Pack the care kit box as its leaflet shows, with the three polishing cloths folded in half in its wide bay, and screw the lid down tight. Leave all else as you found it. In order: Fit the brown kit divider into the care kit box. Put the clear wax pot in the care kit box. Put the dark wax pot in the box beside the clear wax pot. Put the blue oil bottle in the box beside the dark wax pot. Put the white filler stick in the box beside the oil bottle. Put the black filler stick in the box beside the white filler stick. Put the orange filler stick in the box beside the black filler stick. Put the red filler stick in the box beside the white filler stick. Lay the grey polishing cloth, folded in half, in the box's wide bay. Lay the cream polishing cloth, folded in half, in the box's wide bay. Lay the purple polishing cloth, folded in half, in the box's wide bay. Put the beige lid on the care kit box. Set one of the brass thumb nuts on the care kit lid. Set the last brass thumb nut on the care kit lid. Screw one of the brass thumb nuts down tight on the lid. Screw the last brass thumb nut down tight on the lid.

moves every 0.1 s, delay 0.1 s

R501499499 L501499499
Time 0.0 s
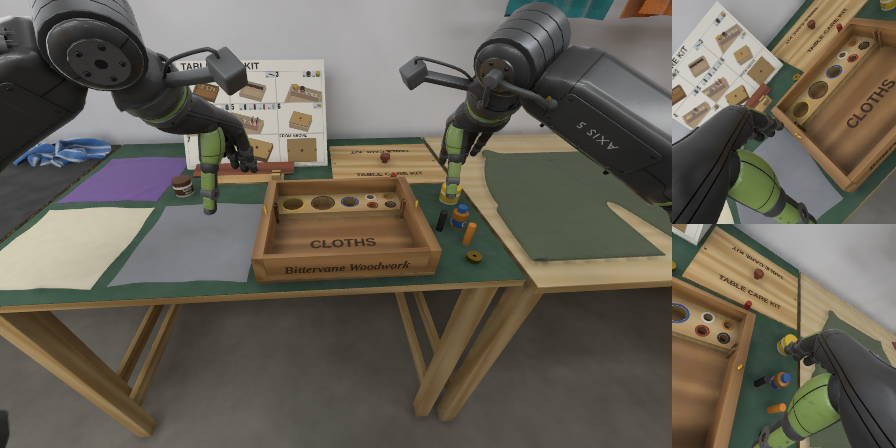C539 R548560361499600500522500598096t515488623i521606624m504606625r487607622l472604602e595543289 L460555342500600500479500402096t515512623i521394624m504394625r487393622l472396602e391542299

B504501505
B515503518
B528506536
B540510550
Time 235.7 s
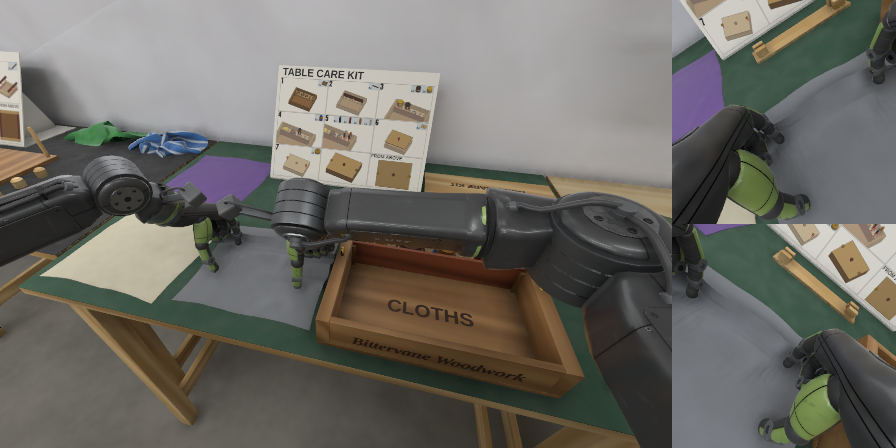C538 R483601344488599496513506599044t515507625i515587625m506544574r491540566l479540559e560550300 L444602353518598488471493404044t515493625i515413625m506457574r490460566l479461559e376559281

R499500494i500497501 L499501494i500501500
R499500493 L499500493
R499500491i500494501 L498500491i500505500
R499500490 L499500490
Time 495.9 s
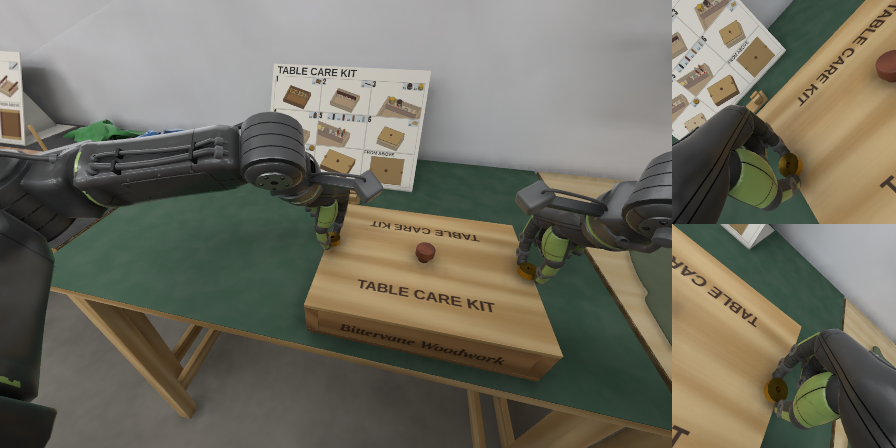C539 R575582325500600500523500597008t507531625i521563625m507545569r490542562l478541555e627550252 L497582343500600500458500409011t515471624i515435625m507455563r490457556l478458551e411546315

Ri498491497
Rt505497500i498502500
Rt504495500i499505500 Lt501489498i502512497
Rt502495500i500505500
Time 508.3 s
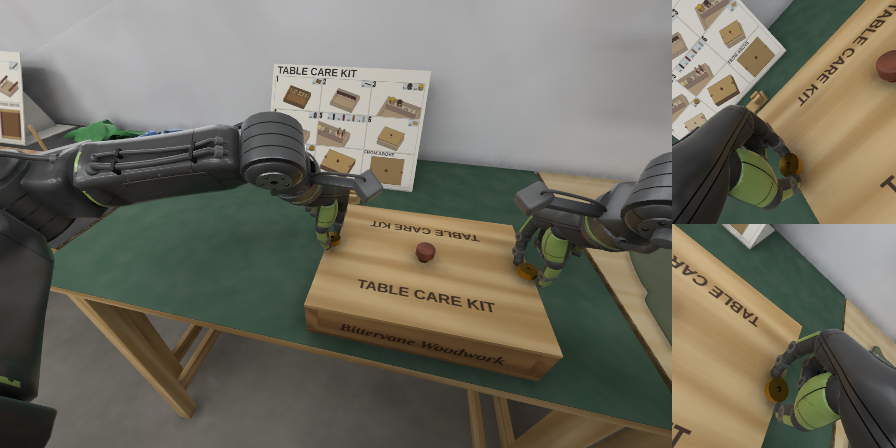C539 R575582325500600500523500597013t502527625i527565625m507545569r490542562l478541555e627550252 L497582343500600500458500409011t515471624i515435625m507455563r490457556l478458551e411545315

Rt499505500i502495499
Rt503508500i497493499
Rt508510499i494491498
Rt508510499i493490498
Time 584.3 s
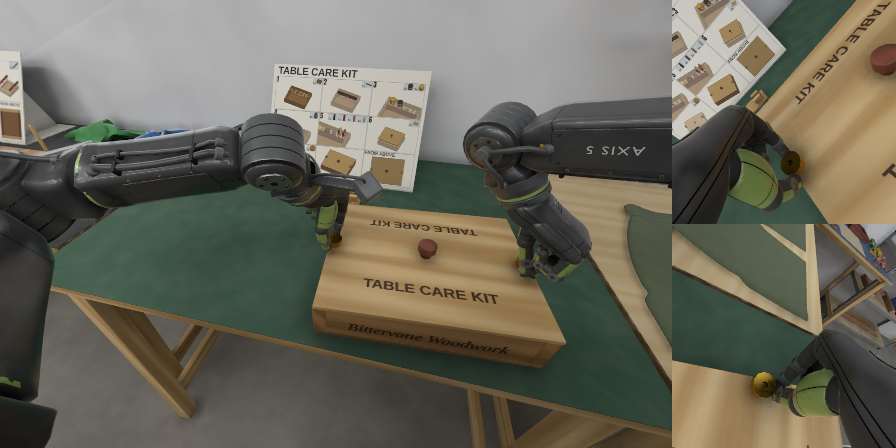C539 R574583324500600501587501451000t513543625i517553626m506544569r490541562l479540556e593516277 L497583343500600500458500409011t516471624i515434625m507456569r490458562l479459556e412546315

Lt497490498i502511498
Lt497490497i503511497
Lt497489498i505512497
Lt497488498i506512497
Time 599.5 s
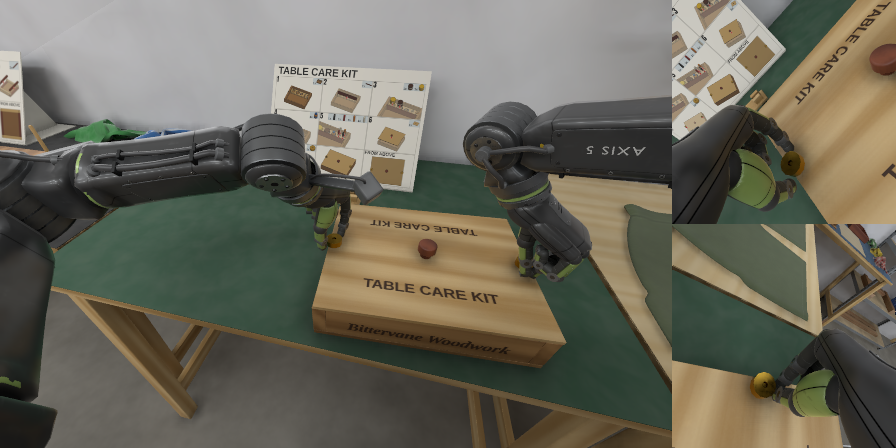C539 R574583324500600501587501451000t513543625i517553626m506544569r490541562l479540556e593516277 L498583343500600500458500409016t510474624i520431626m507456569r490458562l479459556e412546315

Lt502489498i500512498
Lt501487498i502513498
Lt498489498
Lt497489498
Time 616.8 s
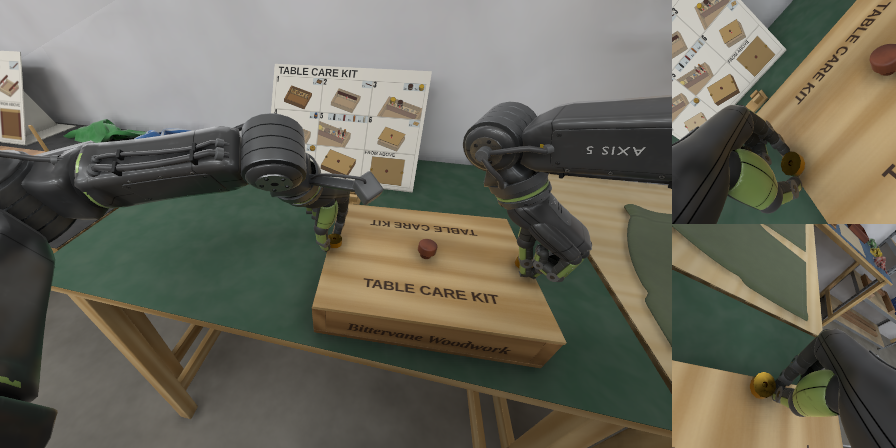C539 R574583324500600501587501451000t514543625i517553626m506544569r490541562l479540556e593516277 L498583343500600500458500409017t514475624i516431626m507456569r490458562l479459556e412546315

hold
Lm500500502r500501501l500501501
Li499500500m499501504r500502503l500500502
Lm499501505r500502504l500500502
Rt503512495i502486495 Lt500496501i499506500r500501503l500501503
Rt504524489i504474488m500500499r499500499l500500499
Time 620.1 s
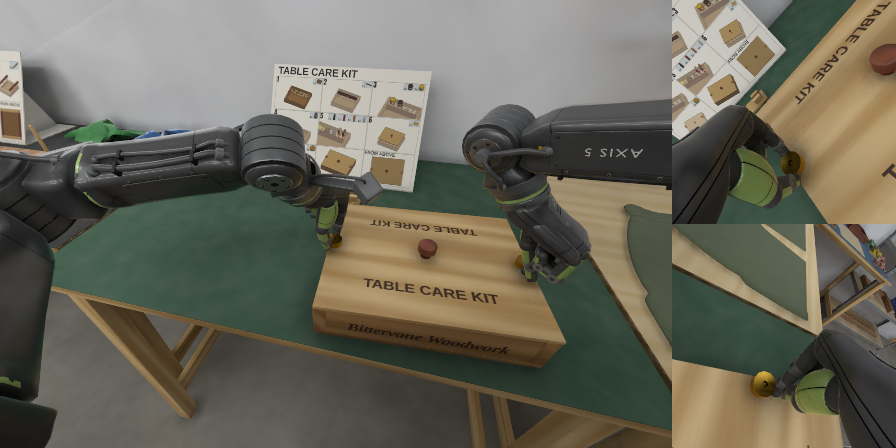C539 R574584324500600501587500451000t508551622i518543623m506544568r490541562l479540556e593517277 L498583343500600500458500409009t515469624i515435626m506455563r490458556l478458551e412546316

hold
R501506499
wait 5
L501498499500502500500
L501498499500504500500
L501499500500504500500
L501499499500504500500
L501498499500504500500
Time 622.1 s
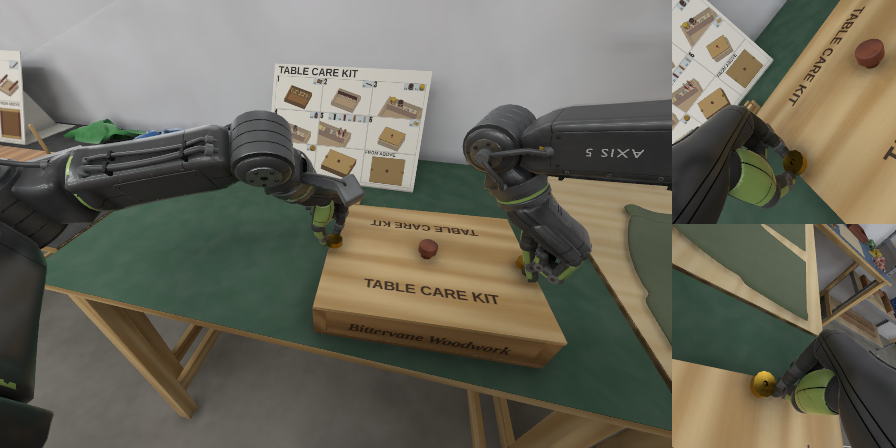C539 R574582325500600501587500452000t508551622i518544623m506544568r490541562l479540556e593515278 L496581344500600501445501416005t511466623i516437625m506455562r490457556l478458551e409546314

L502498497500505500500t510470486
L503498497500505500500
L503498497500504500500
L503498497500504500500
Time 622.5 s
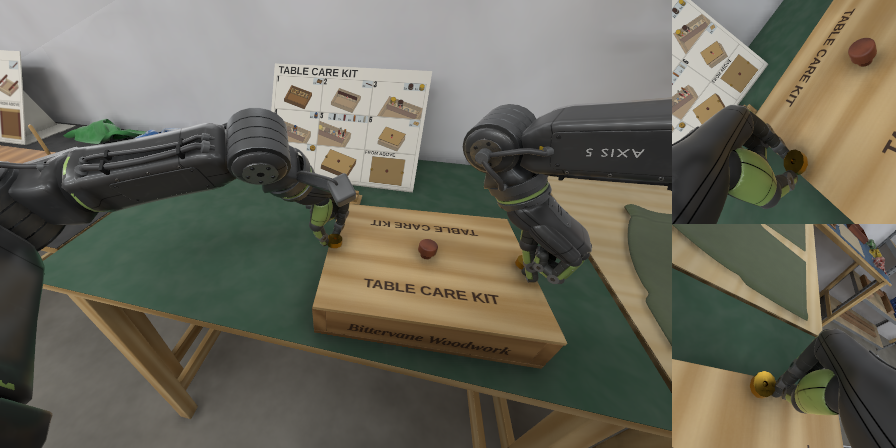C539 R573582325500600501587500452000t508551622i518543623m506544568r490541562l479540556e593515278 L496581344500600501440501420005t513466623i515437625m506455562r490457556l478458551e408546313

L503499497500504500500
L503499497500504500500
L503498497499504500500
L503498497499505500500
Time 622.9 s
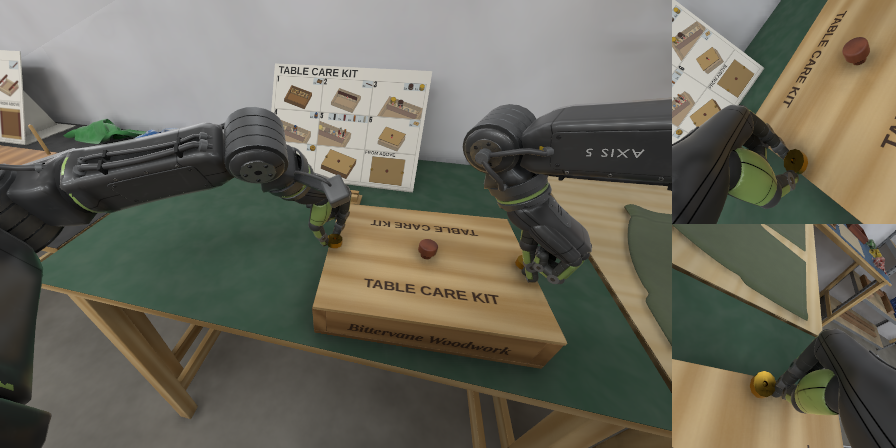C539 R574582325500600501587500452000t508551622i518543623m506544568r490541562l479540556e593515278 L496581344500600501436501423005t514466623i515437625m506455562r490457556l478458551e407547313

R501506499 L503499497500505500500
L503499497500504500500
L503498497500504500500
L503498497500504500500
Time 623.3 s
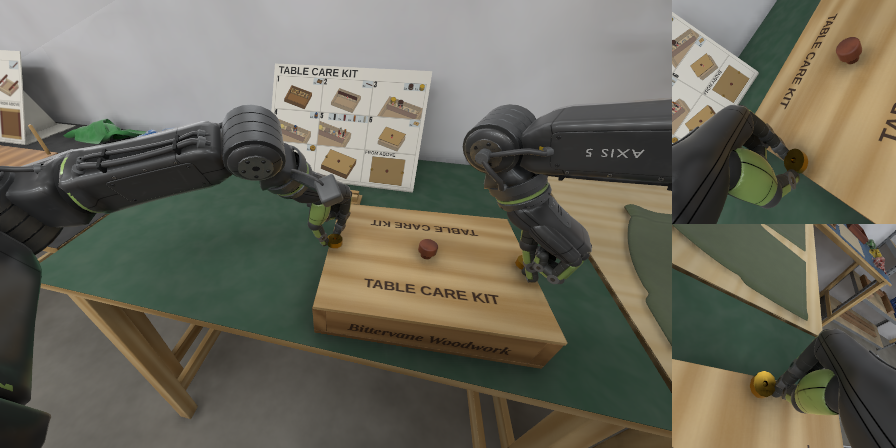C539 R574582325500600501587500452000t508551622i518543623m506544568r490541562l479540556e593515278 L496581344500600501431500427005t515466623i515437625m506455562r490457556l478458551e407547313

L502499497500504500500
L502499497499504500500
hold
L503498497
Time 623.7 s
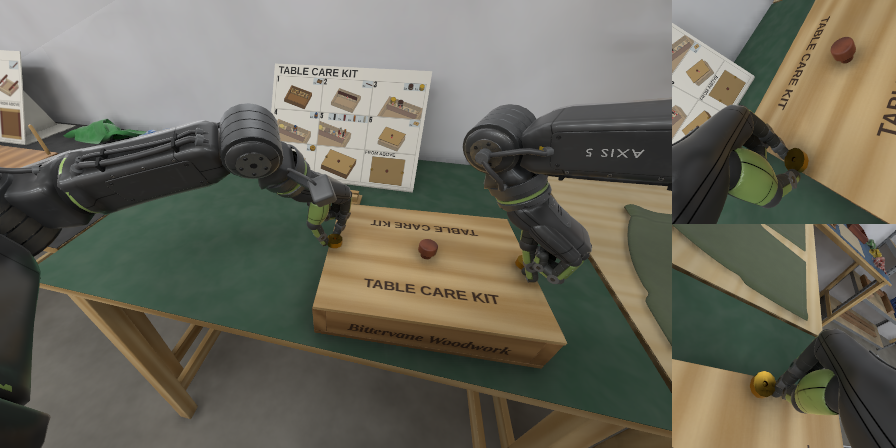C539 R574582325500600501587500452000t508551622i518543623m506544568r490541562l479540556e593515278 L496581344500600501428500431005t516466623i515437625m506455562r490457556l478458551e406548312

L503498497500501500500
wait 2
Lt503479492i504524490
Lt501495499i501506499
Lt500502500i500499500
Lt500503500i500497500
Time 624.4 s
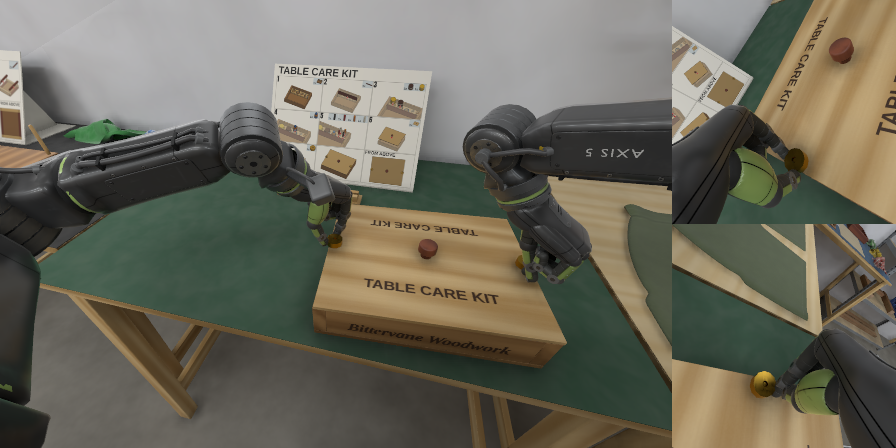C539 R574582325500600501587500452000t508551622i518543623m506544568r490541562l479540556e593515278 L496581344500600501427500432007t516467624i515436626m506455562r490457556l478458551e406548313

Lt500507500i500494500m500500501r500500501l500501501
Lt500515500i500487499m500501505r500502504l500502503
Rm500499502 Li500488499m500501506r500503505l501502506
Lt499508500i500494499m500500506r500502506l500501503
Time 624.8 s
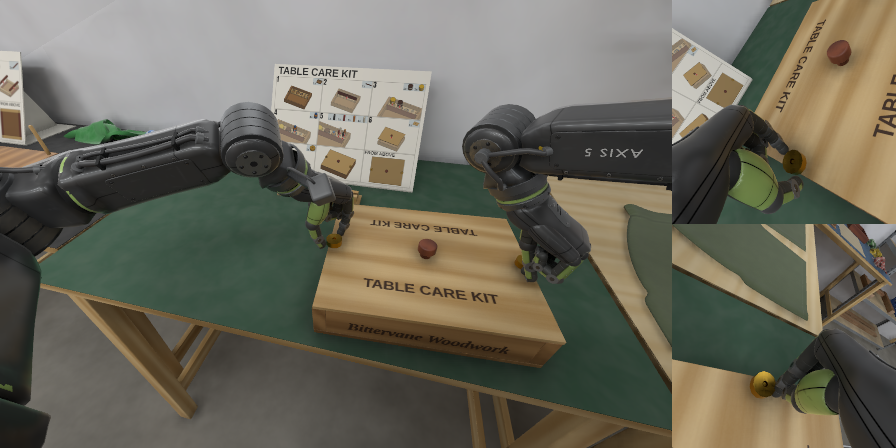C539 R574584324500600501587500451000t508551622i518543623m506544568r490541562l479540556e593517277 L497582344500600500426500432022t516478624i515426625m506456565r490458558l478459553e407550313

Li500501500m500500506l501502503
Lm500500505l501502503
Lm500501504r500500502
Lr500500502l500500503
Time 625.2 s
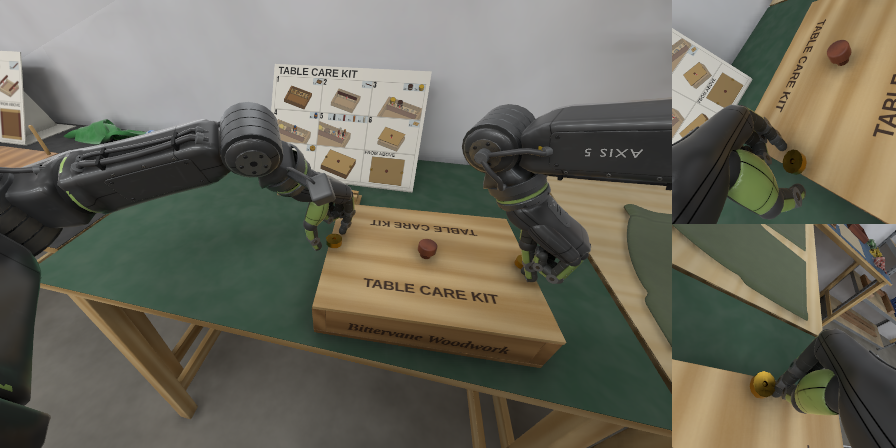C539 R574584324500600501587500451000t508551622i518543623m506544568r490541562l479540556e593517277 L497582344500600500426500432027t515483624i515424625m506456572r490460563l479462557e407550313

Lr500500502
Lm500500501r500500502
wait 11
L502500500
hold
hold
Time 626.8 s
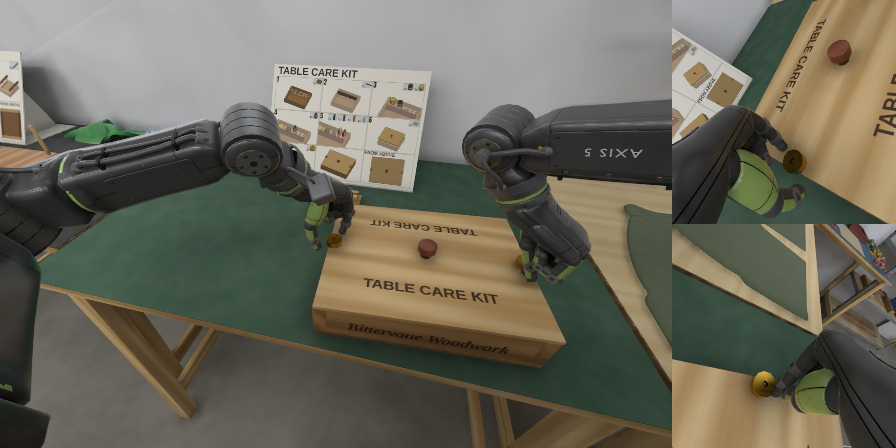C539 R574584324500600501587500451000t508551622i518543623m506544568r490541562l479540556e593517277 L497582344500600500426500432027t515482624i515425625m506457574r490460566l479461560e407550313

L501499499500493500500
L501499499500486499500
L501499500500484500500
L501499500500484500500
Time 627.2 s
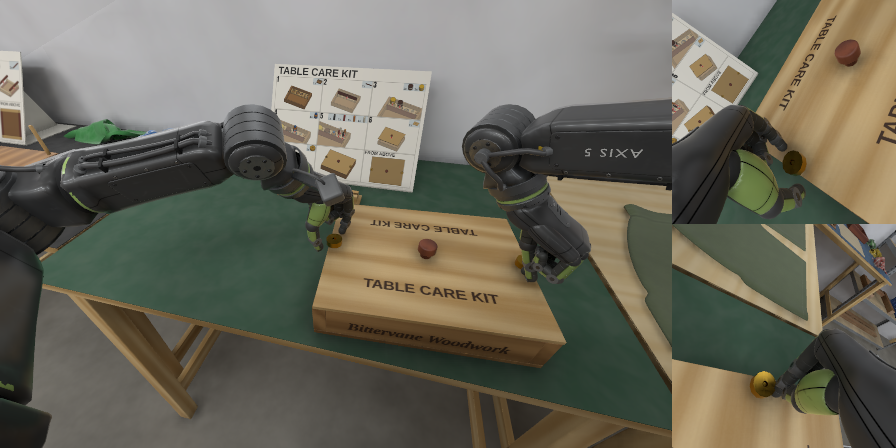C539 R574584324500600501587500451000t508551622i518543623m506544568r490541562l479540556e593517277 L497582344501600500434501425027t515482624i515425625m506457574r490460566l479461560e408549314

L501499499500484500500
L501500499500484500500
L502500499500484501500
L501499500500484501500
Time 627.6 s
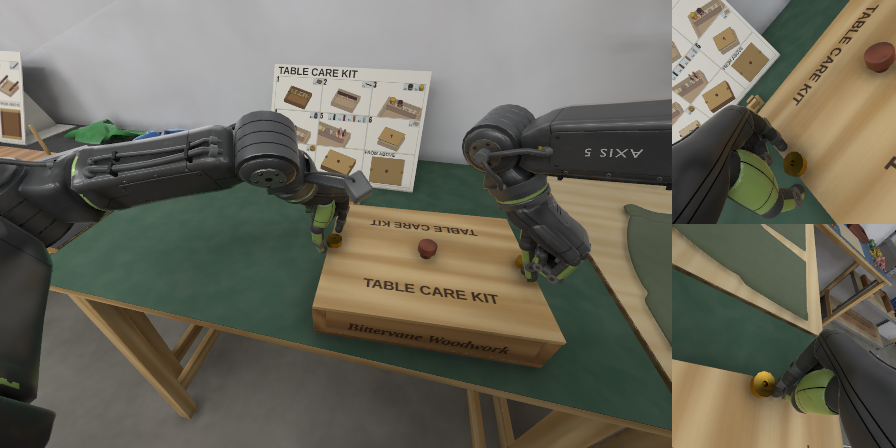C539 R574584324500600501587500451000t508551622i518543623m506544568r490541562l479540556e593517277 L497582344501600500454501411027t515482624i515425625m506457574r490460566l479461560e411547315

L501499500500484500500
L501499499500484500500e512491504
L501499499500484500500
L501499500500485500500
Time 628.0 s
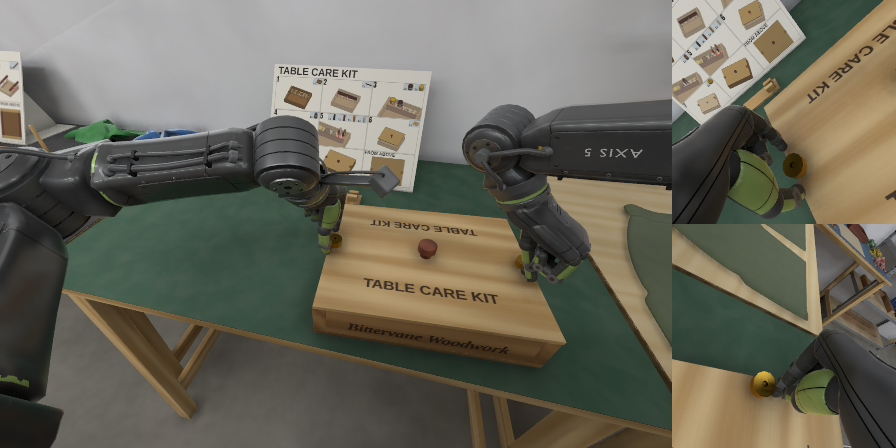C539 R574584324500600501587500451000t508551622i518543623m506544568r490541562l479540556e593517277 L497582344500600500477500403027t515482624i515425625m506457574r490460566l479461560e416545317

L501500500500491501500
hold
hold
hold
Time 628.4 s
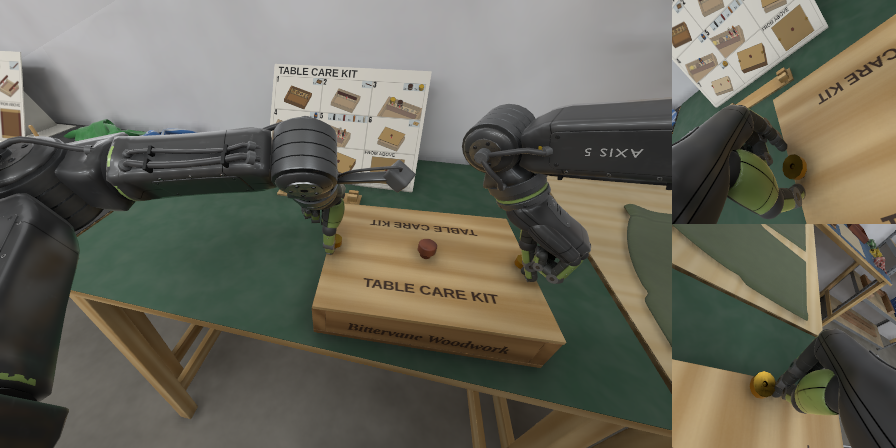C539 R574584324500600501587500451000t508551622i518543623m506544568r490541562l479540556e593517277 L497582344500600500492500400027t515482624i515425625m506457574r490460566l479461560e420543319

Lt500496500i500504500
hold
Lt500496500i500504500
Lt500497500i500504500
Lt500497500i500504500
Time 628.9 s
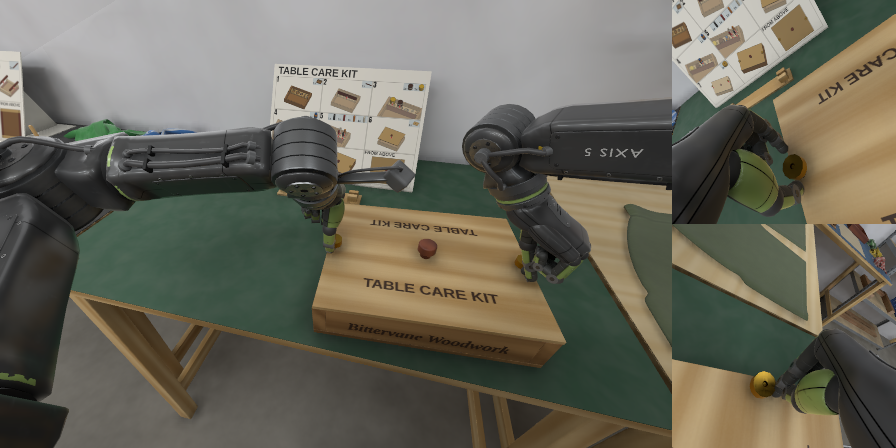C539 R574584324500600501587500451000t508551622i518543623m506544568r490541562l479540556e593517277 L497582344500600500492500400021t515479624i515428625m506457574r490460566l479461560e420543319

Li500504500
Lt500497500i500505500
Lt500497500
Li500505500
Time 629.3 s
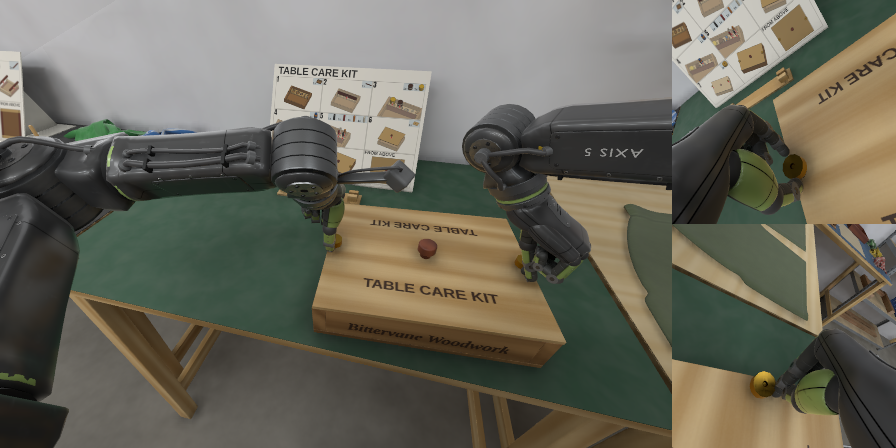C539 R574584324500600501587500451000t508551622i518543623m506544568r490541562l479540556e593517277 L497582344500600500492500400016t515476624i515433625m506457574r490460566l479461560e420543319

Lt500502500i500505500
Li500505500
Li500503500
Lt501489498i502510497m500500499r500500499l500500499
Lt501478495i503519493m500500497r500500497l501500497
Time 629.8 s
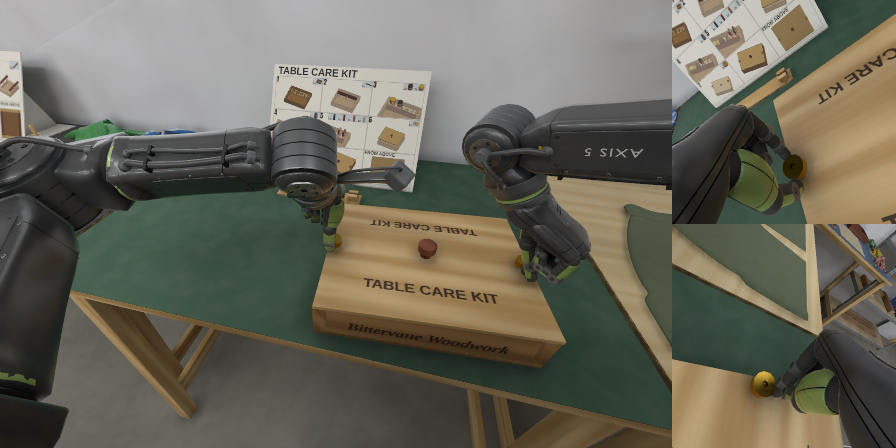C539 R574584324500600501587500451000t508551622i518543623m506544568r490541562l479540556e593517277 L497582344500600500492500400015t515477624i515437626m506457574r490460566l479461560e420543319

Lt503469489i506529486
Lt502477493i504522491m500500497r500500497l501499497
Li504521491m500500497r500500497l501499497
L502499499t502476491i504524489m500500497
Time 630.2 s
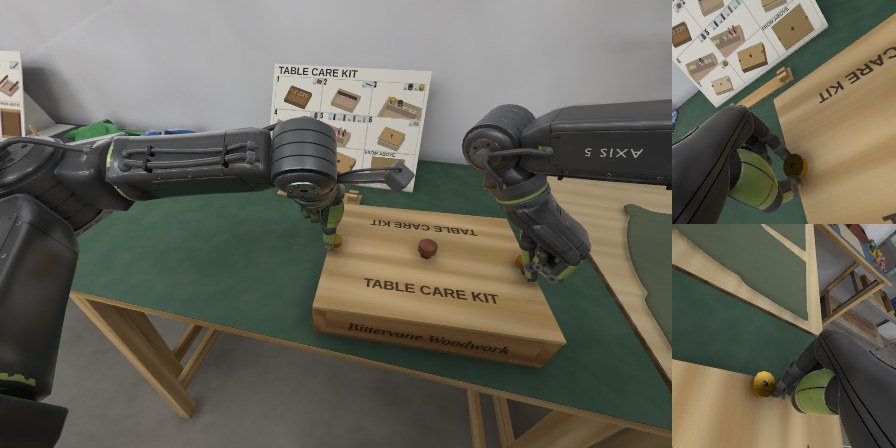C539 R574584324500600501587500451000t508551622i518543623m506544568r490541562l479540556e593517277 L497582344500600500492500400010t515473624i516440625m506456571r490460563l479461557e420543319

Lt503472490i505527487m500500497r500500497l500500498
Lt503469487i504530484m500500497r500500497l500500498
L503499499t503468487i502532483m500500497l500500498
L501499499m500500497r499499498l500499498
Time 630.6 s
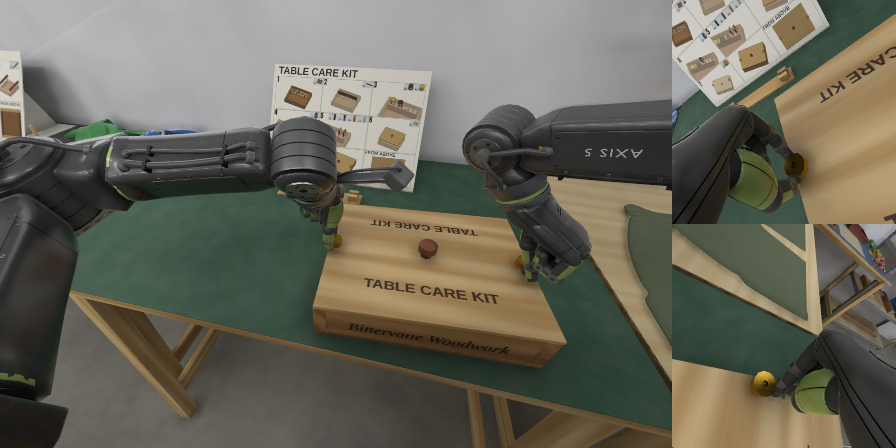C539 R574582325500600501587500452000t508551622i518543623m506544568r490541562l479540556e593515278 L496581344500600500493500400009t515472623i517440625m506456568r491460559l479460554e419542318

Lm500500497
hold
Lm500499498r500499499l500499499
hold
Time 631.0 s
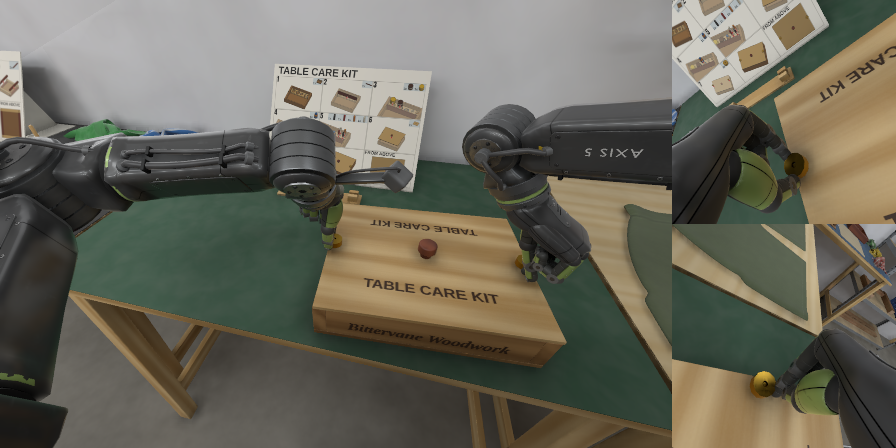C539 R574584324500600501587500451000t508551622i518543623m506544568r490541562l479540556e593517277 L497582344500600500492500400008t514471623i516440625m506456563r490459557l478459552e420543319

hold
Lr500499499
hold
L501499500
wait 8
L502499499500501500500
L502499499500503500500
L502499499500504500500
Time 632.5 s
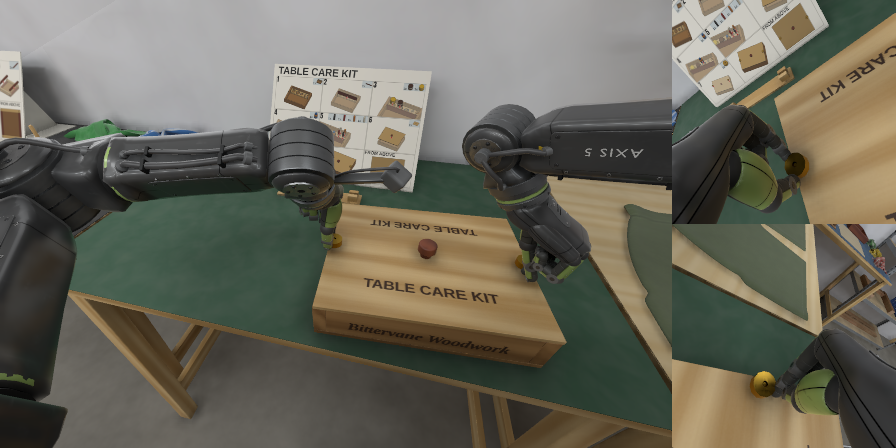C539 R574584324500600501587500451000t508551622i518543623m506544568r490541562l479540556e593517277 L497582344500600500491500400008t514471623i517441625m506455563r490458556l478459551e419543318

L502499499500504500500
L502499499500504500500
L502499499500504500500
L502499499500505500500
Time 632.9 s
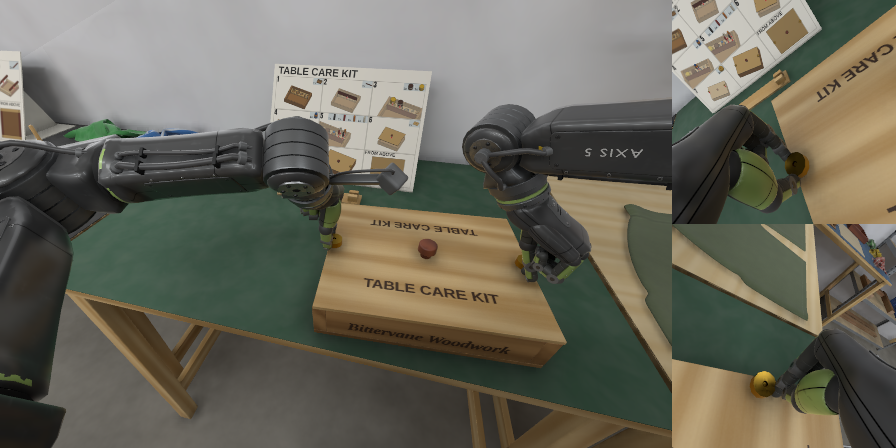C539 R574584324500600501587500451000t508551622i518543623m506544568r490541562l479540556e593517277 L497582344500600501486501401008t515471623i516441625m506455563r490458556l478459551e418544318

L502499499500505500500
L502499499500504499500
L502499499500504499500
L502499499500505500500
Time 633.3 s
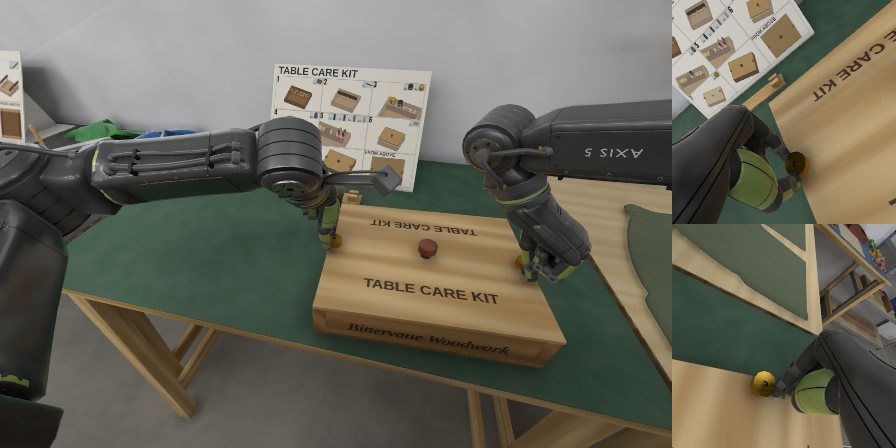C539 R574584324500600501587500451000t508551622i518543623m506544568r490541562l479540556e593517277 L497583344500600501480501402008t516471623i516441625m506455563r490458556l478459551e416545317

L502499499500505500500
L502499499500504500500
hold
L503499499500502500500
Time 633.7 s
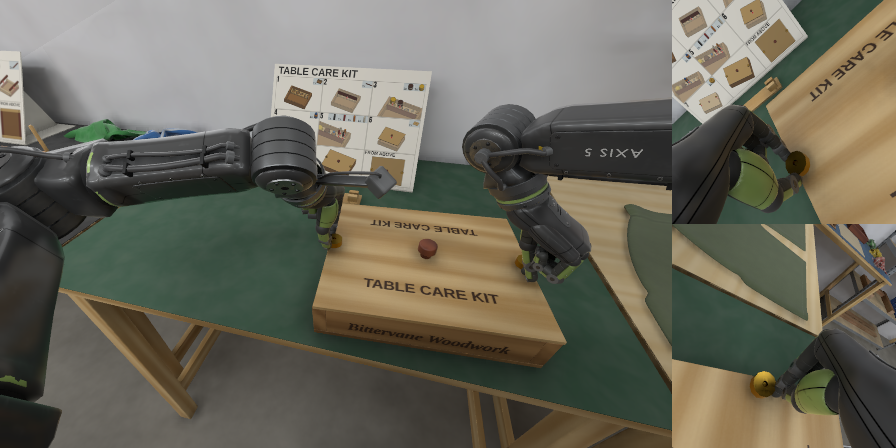C539 R574584324500600501587500451000t508551622i518543623m506544568r490541562l479540556e593517277 L496583344500600501474501403008t517471623i516441625m506455563r490458556l478459551e415545317

hold
L502499499500502500500t500469487r500499500
hold
L503499499500502500500
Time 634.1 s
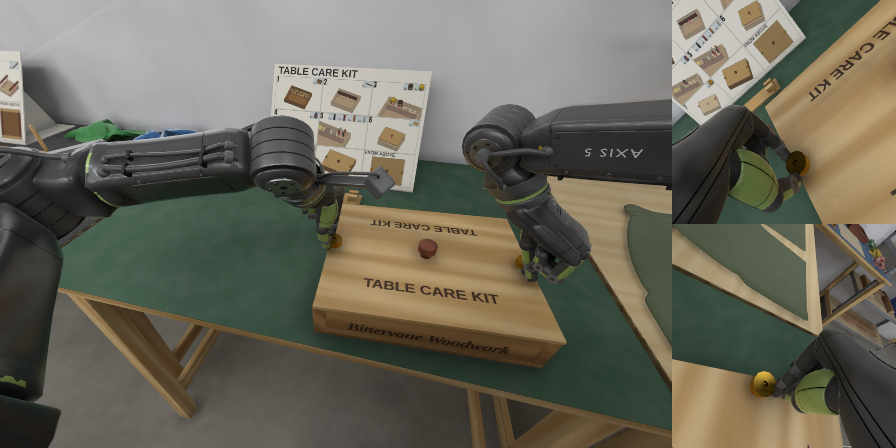C539 R574584324500600501587500451000t508551622i518543623m506544568r490541562l479540556e593517277 L496583344500600501473501404008t517471623i516441625m506455563r490457556l478459551e415545317

L503499499500502500500
L502499499500502500500
Lt505473489i506533483
L504498495499503500500t506488495i505526486
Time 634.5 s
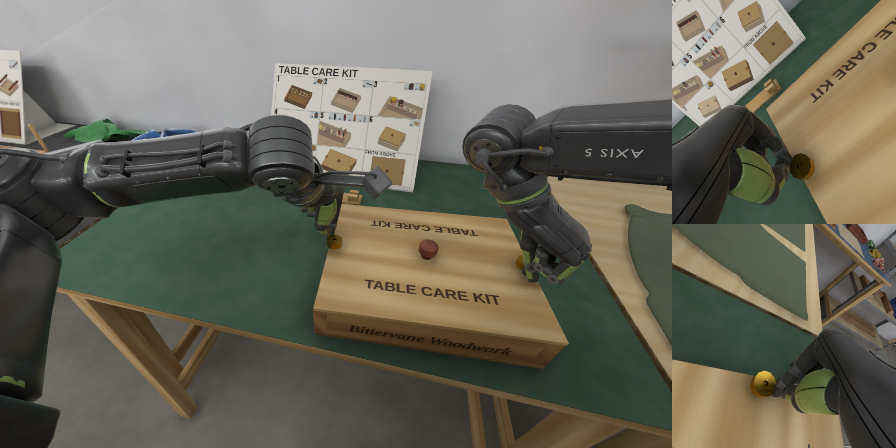C539 R574582325500600500587500451000t508551621i518544623m506544568r490541562l479540556e593515278 L495581345500600501472501404000t512451616i518449622m506455563r490457556l478459551e414544316

hold
R500505498 L502498497500502499500t507485494i505525485
L501499499500500500500i505525485
Lt509485493
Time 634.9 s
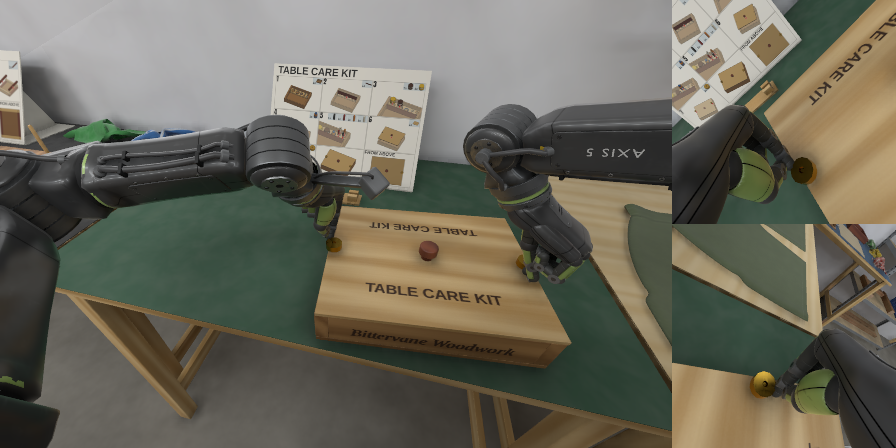C539 R574584324500600501587500451000t508551621i518544623m506544568r490541562l479540556e593516276 L496583345500600501469501405000t509450617i518454621m506455563r490457556l478459551e413546316

L501498498t510485492i505523486
Lt509485492
hold
Lt509486493i504520487
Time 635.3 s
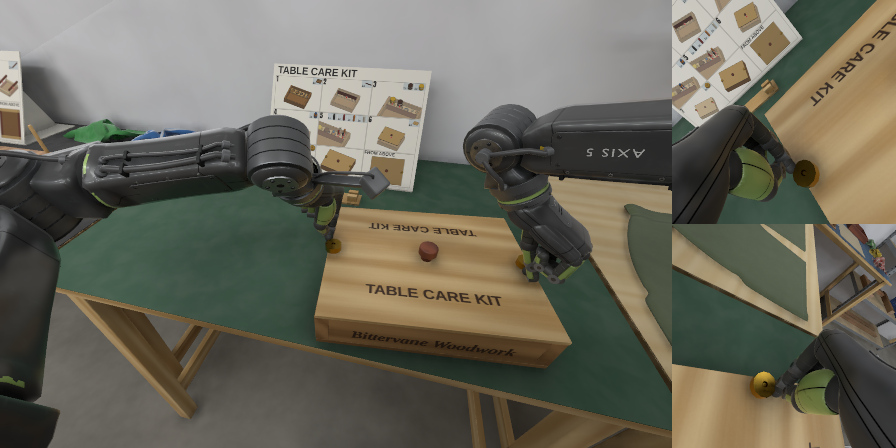C539 R574584324500600501587500451000t508551621i518544623m506544568r490541562l479540556e593516276 L496583345500600500470500405000t509449617i519458621m506455563r490457556l478459551e413546316

Lt508497500i502507496m500500502r500501502l500501501
Lt505518506i498483504m500501507r500501503l501502506
Lt503531507i497469505m500500508r500502508l501502507
Lt503530506m500499507r500501505
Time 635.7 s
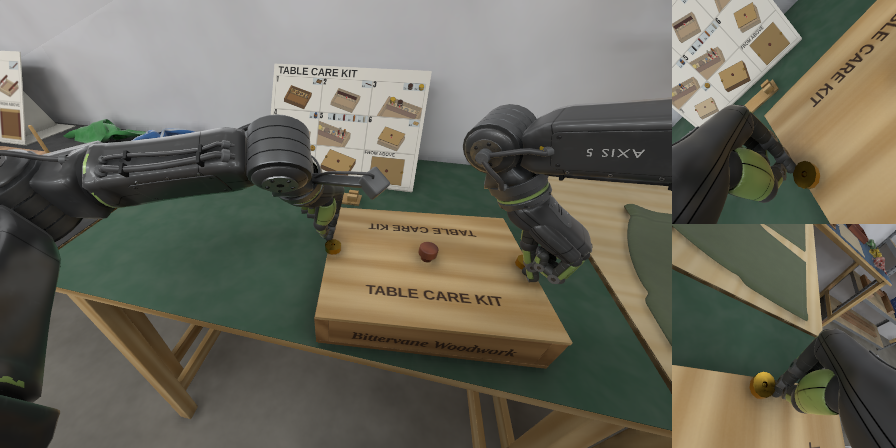C539 R574584324500600501587500451000t508551622i518544623m506544568r490541562l479540556e593516276 L496583344500600500470500405000t508453618i518455621m506456567r490458559l479460554e413546316

Lt507523504i498475503m500500502l500500504
R499506499 Lt506512501m500500502r500500502l500500502
Lt506508500m500501503
R500506499 Lt505505500r500500502
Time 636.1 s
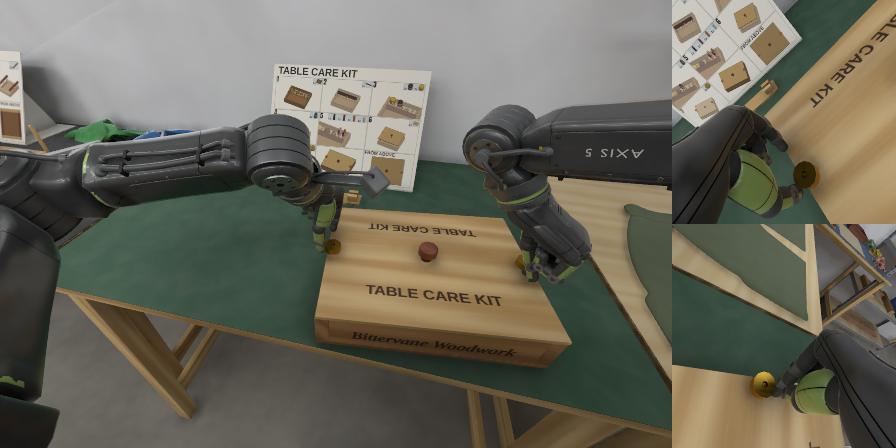C539 R574584324500600501587500451000t508551621i518544623m506544568r490541562l479540556e593517277 L496583345500600500470500405027t514482624i515425625m507456572r490459564l479461559e413546316

hold
Lt503500500r500501501
Lt502499500r500501501
Lt501498500
Lt500497500
Lt500496500
hold
Lt500496500
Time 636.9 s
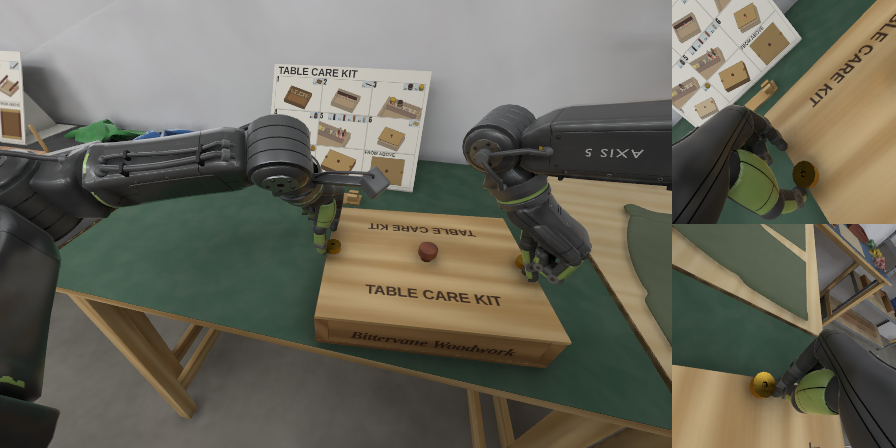C539 R574584324500600501587500451000t508551622i518543623m506544568r490541562l479540556e593517277 L496583345500600500470500405030t516485624i515424625m506456574r490460566l479461560e413546316

Lt500496501
Lt500496501
Lt500496500
Lt500496500
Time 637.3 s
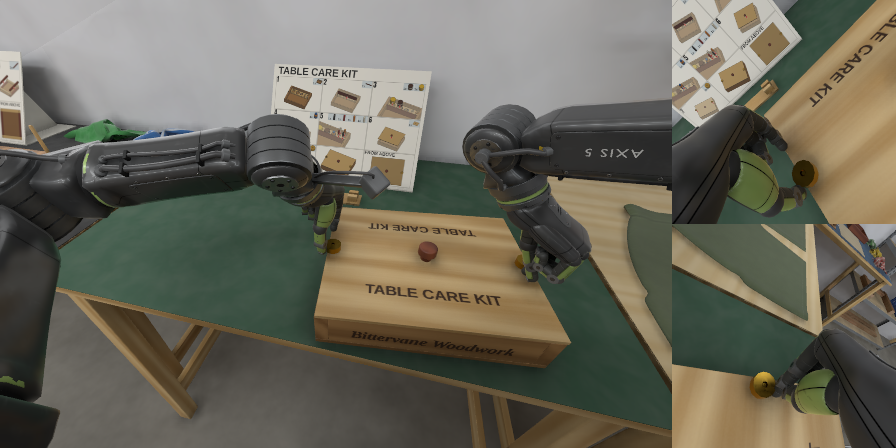C539 R574584324500600501587500451000t508551622i518543623m506544568r490541562l479540556e593517277 L496583345500600500470500405028t515483625i515424625m506456574r490460566l479461560e413546316

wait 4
Lt501497499
hold
Lt501498499
hold
L501499500500499500500
L501499500500494500500
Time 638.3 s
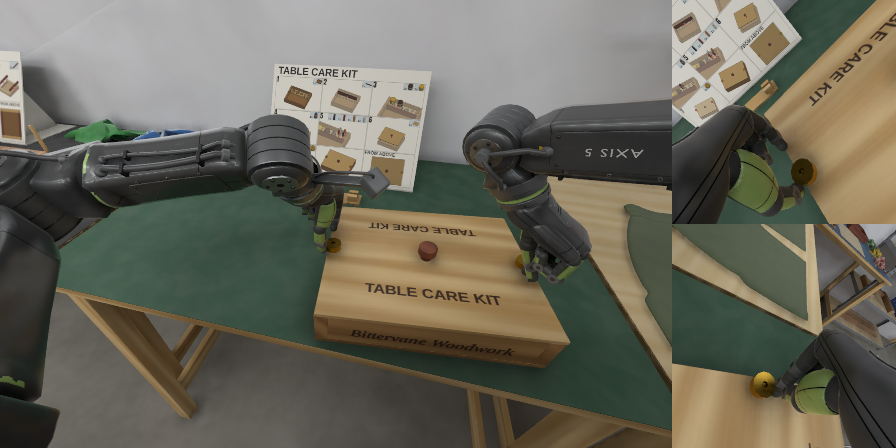C539 R574584324500600501587500451000t508551622i518543623m506544568r490541562l479540556e593517277 L496583345500600500470500405026t515481624i515424625m506456574r490460566l479461560e413546316

L501499499500489500500t501499500
L502499499500488500500
L502499499500488500500
L502499500500487500500t503500500
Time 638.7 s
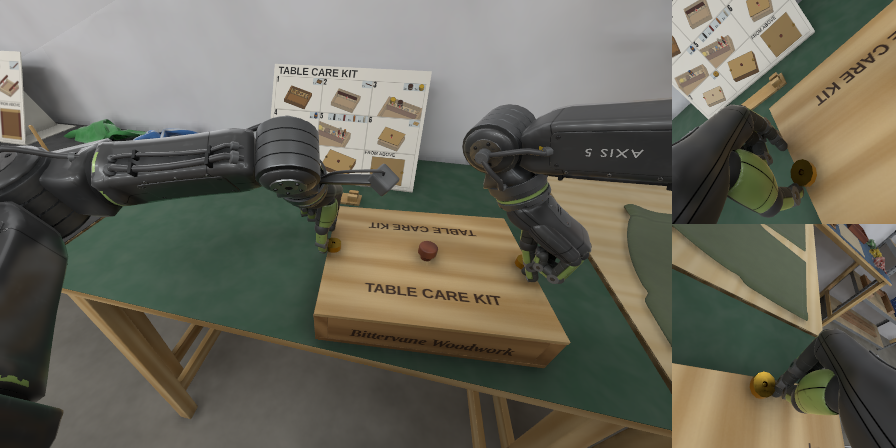C539 R574584324500600501587500451000t508551622i518544623m506544568r490541562l479540556e593517277 L496583345500600500482500402026t513481624i515424625m506456574r490460566l479461560e416545318

L502499499500487500500
R500506499 L502499499501488500500t505500500
L503499499501488500500t506499500
L503499499500487500500t508499500e512492503
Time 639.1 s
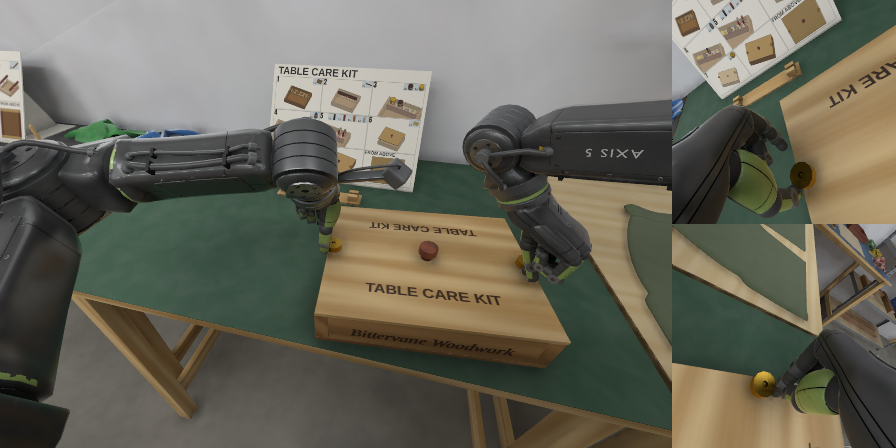C539 R574584324500600501587500451000t508551621i518544623m506544568r490541562l479540556e593517277 L496583345500600501501501400026t511482624i515424625m506456574r490460566l479461560e421544319

L503499499500487500500e513488502
L504498499500487500500t511500501e513484501
L504499499500489500500t512500501e513484500
L504499499500493500500t513500501e509490500
